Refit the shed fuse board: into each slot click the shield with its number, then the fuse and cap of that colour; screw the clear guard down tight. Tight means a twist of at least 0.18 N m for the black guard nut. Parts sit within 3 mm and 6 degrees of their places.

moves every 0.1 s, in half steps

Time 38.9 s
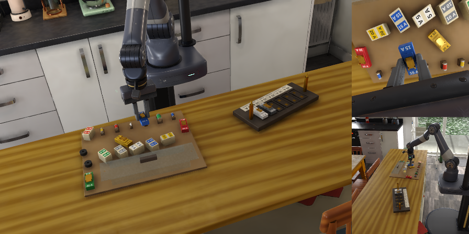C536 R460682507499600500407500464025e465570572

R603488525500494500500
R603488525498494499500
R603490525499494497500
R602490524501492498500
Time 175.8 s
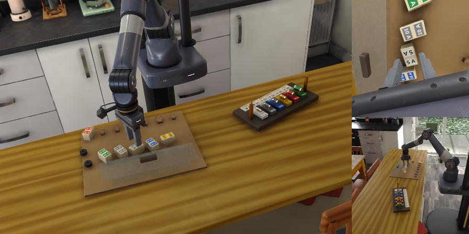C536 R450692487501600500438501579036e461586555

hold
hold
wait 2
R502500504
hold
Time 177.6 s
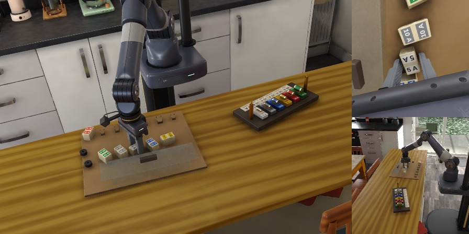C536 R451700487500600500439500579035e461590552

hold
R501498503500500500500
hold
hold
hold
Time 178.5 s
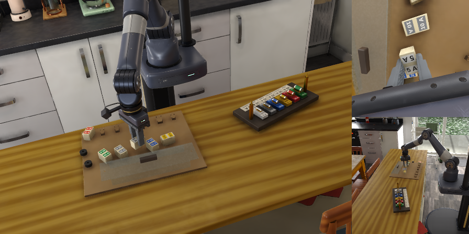C536 R455691488500600500435500576025e462585555

R569442526500472500500
R583452530500466500500
R587464531500464500500
R589470532501464498500
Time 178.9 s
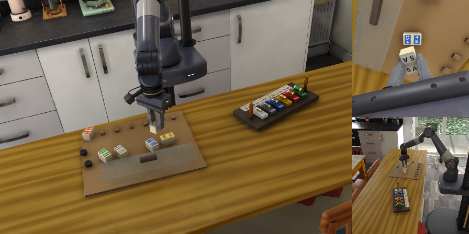C536 R473681494500600499418500557025e471577563

R589474532501464498500
R587478531500464500500
R590482530500464500500
R588482529501464498500
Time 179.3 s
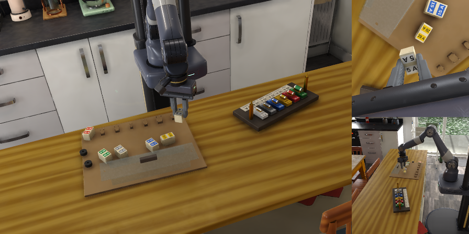C536 R492677501500600500405500532025e480572569

R587484531501464498500
R587482531500464500500
R587482531500464500500
R589482532500464500500
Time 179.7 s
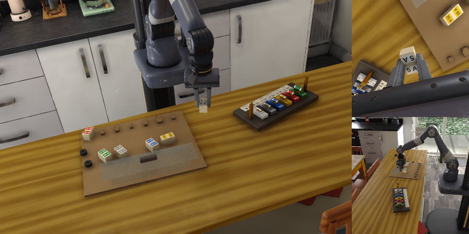C536 R512673507500600500400500505025e488570574

R587482531501464498500
R587484531501464498500
R588486529500464500500
R587488531500464500500
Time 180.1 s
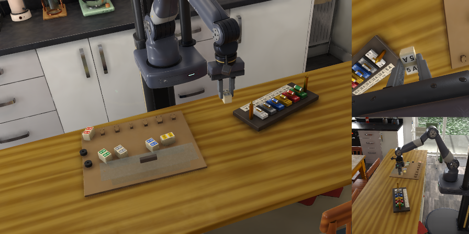C536 R532670514499600500403499477025e496570578

R587492531501464498500
R586500530501466498500
R587512531500464500500
R583522530500466500500
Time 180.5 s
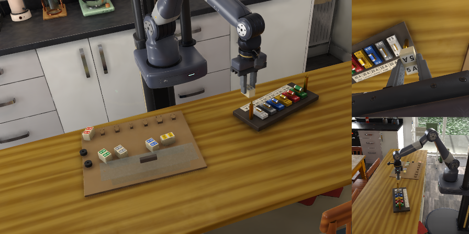C536 R551672521499600500413499451025e505573579

R567540525499478497500
R547550516499492497500
R524548511
R507538504
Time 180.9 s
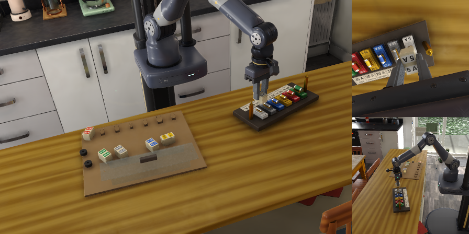C536 R561682524500600500416500445025e513578577

R499522502
R497508501
R497502501
hold
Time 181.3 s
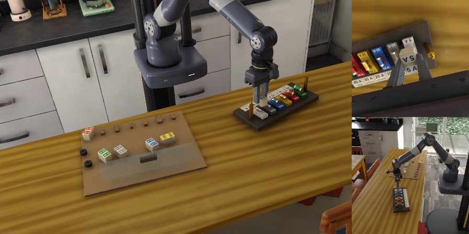C536 R561684523500600500416500446025e514579576

hold
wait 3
R494498501
hold
hold
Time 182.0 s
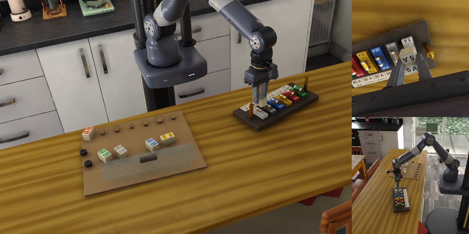C536 R560684523500600500416500446025e513579576

hold
R497508501
R497520501
R497526501
R497526501498500499500
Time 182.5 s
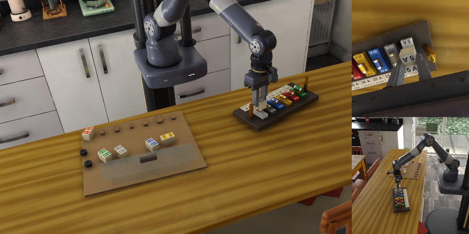C536 R560688523500600500416500446025e514581575

R497520501
R498514503
R498512503
R497510501
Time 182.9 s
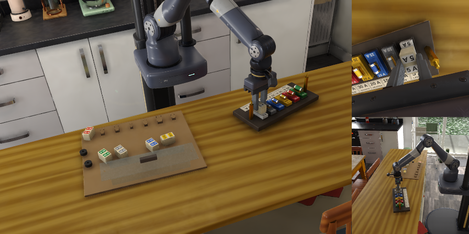C536 R560692523500600499416500446025e515582574

hold
hold
R497500501
R497496501
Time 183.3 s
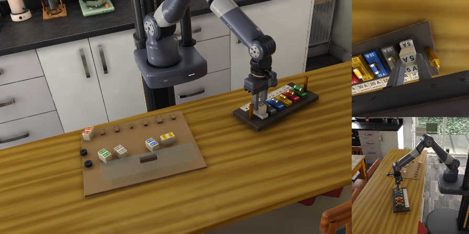C536 R560692523500600499416500446025e515582574

hold
hold
R497500501
R497504501
R497504501
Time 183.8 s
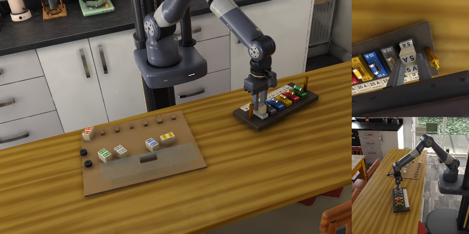C536 R560692523500600499416500446025e515582574

R497504501
hold
hold
R499514502
R499524502
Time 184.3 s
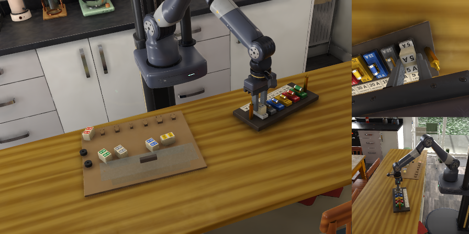C536 R560693523501600499416500446025e516583573

R499528502
R499532502
R499534502
R499532502
R499522502
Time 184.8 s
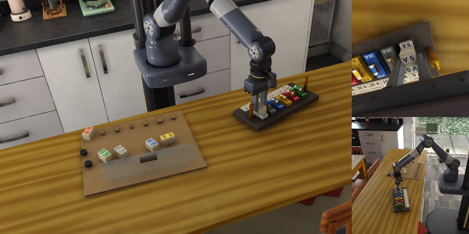C536 R560693523501600499416500446025e516583573

R499510502
R499502502
R499496502
hold
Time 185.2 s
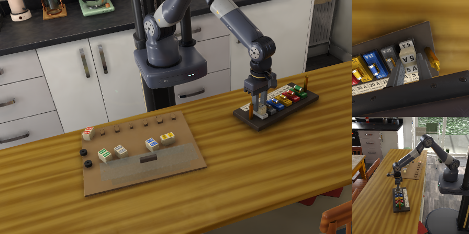C536 R560693523500600500416500446025e516583574

R499494502
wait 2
R499494502500500500510
R499494502500500500505
hold
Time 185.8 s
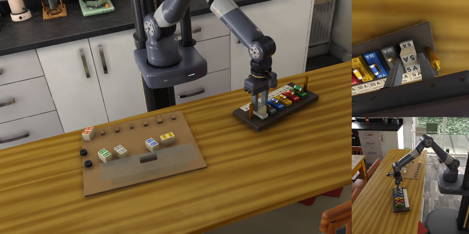C536 R560692523500600500416500446035e516582574

hold
R496490502
R496472502
R497452501
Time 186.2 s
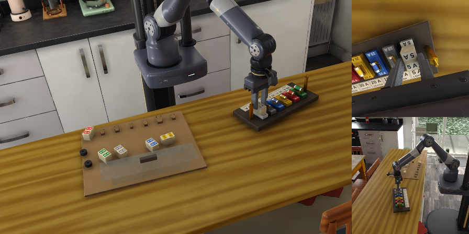C536 R560689523500600500416500446030e515581575

R497436501
R488436497
R469450492
R444470483
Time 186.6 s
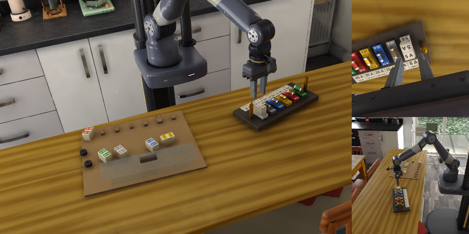C536 R557677523500600499416500446030e510576578

R418484475500498500500
R403494470
R398498469500498500500
R398502469500498500506
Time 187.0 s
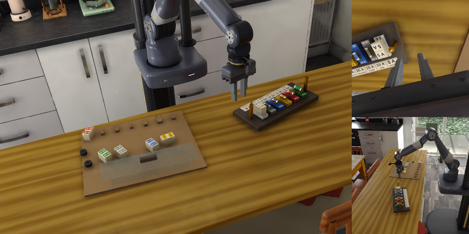C536 R538675516501600500417500445030e500572577

R397506468500496500500
R397508468
R397508468499498502500
R398508469501496503500
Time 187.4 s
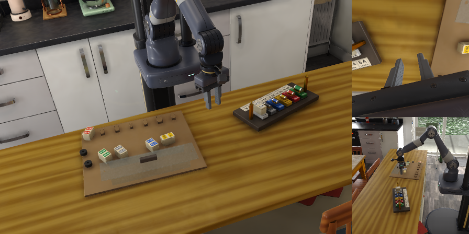C536 R515677509501600500418501443034e490571574

R400508470
R398508469499496502500
R398508469499496502500
R399508467500496500500
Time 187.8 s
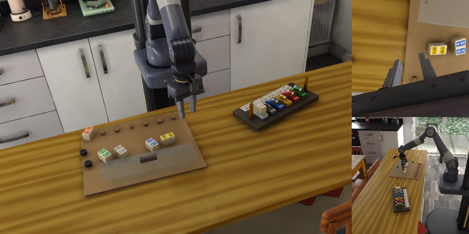C536 R493679502500600500420500440036e481572570

R398508469500496500500
R398508469
R400510470499498502500
R400512470499496502500
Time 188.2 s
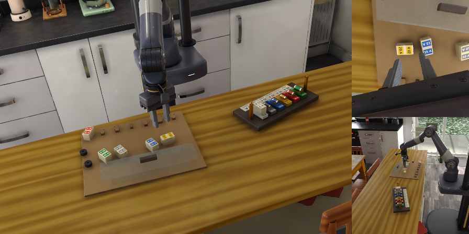C536 R471681494501600500421500438036e471576564

R400512470
R401514469
R404518471502498501500
R414522475
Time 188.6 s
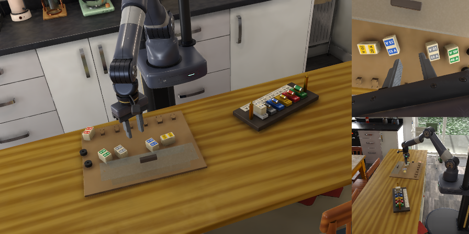C536 R449685487500600500423501437036e461583558

R428526479499500502500
R451526487
R473526494
R491518499
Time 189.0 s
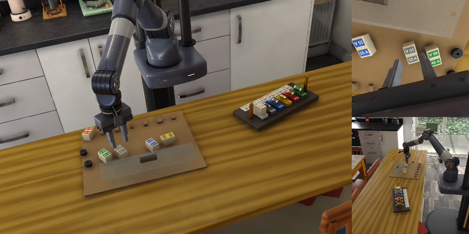C536 R438691484500600500423500437036e454589554

hold
hold
R500498500
hold
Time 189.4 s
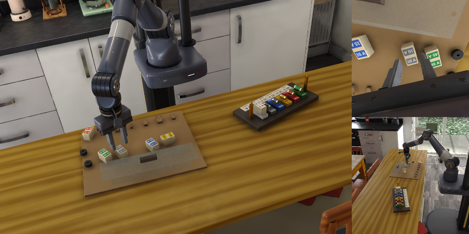C536 R438692483500600500423500437036e454589553

hold
R501498503
R501500503
R501510503
R501522503
R499528502
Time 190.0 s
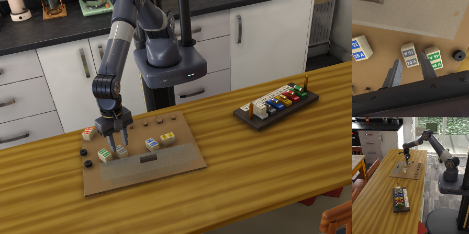C536 R438694483500600500423500437036e454591553

R499526502
R501518503
R501512503
R501508503
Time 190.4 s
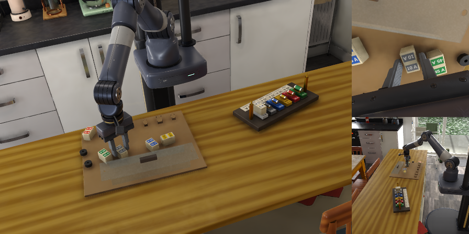C536 R438699484500600500423500437036e454593551

hold
hold
R499498502500500500463
hold
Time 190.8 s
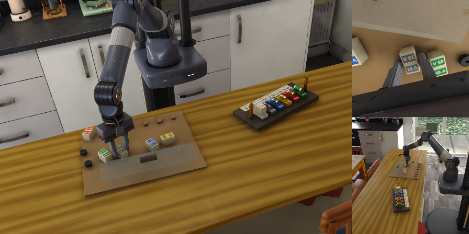C536 R438700484500600500423500437031e454593551

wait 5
R502500501
hold
R503500502
hold
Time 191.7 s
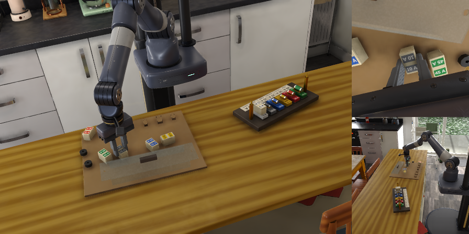C536 R438700484500600500423500437025e454593551

hold
hold
R501484503
R507466504
R530456513
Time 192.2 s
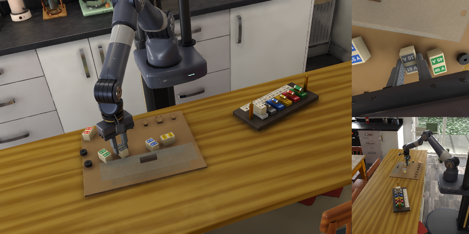C536 R438696484500600500423500437025e454591552

R558456521
R578460527
R589466532501502498500
R595472534
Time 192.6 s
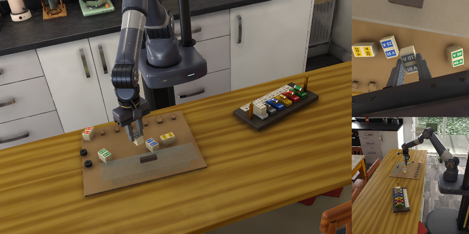C536 R454688489500600500422500437025e463582558

R597474535500502500500
R597476535
R597476535498502499500
R595478534499504497500
